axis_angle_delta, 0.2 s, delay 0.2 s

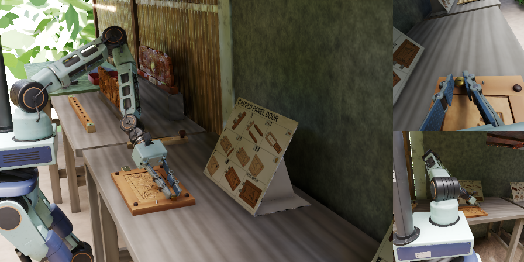R 453 -351 51, 32 -75 -58, -92 -39 0, 24. Base. Camera 235 -1981 686, 18 95 -26, 98 -20 -5

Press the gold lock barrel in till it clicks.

position: 0.0 0.0 -0.4; rotation: 0.42 0.87 0.24 0.2; gripper: 3.8
base: 0.0 0.0 0.0
